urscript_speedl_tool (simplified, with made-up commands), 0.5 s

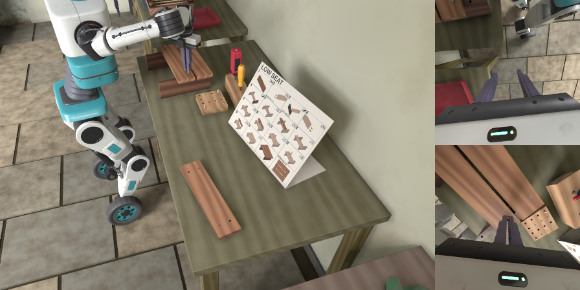R -136 864 1394, 0 100 1, 88 0 -47, 6. L -484 781 1788, 0 100 0, -93 0 -36, 56. Base. Camera 998, 0 70 71, 100 0 0

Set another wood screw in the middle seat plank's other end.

right: speedl(in_tool([0.000, 0.000, 0.018, 0.00, 0.00, 0.00]), a=5)
right: rq_move(214)
left: speedl(in_tool([0.000, 0.000, 0.000, 0.00, 0.00, 0.00]), a=5)
left: rq_move(144)
set_base([0.000, 0.000, 0.000])
